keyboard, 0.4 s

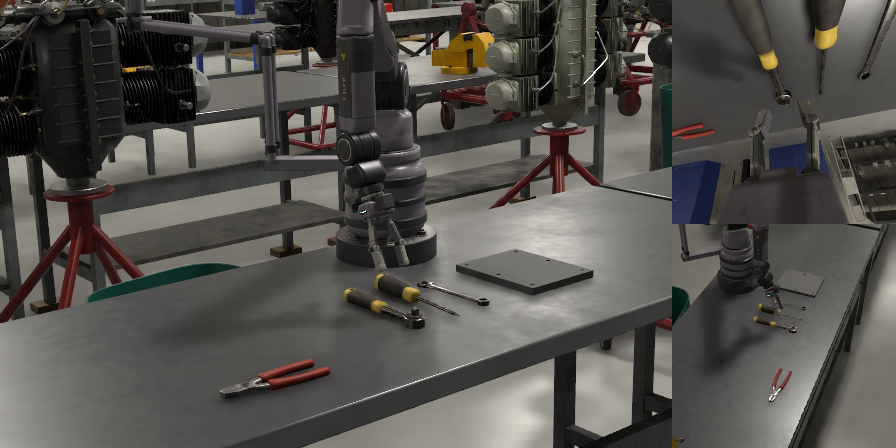R 74 534 1813, 24 91 -33, 80 1 60, 37. Camera 1502, -1 25 97, 100 3 0

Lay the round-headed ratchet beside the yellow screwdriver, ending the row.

> d1 r26 w31 z55
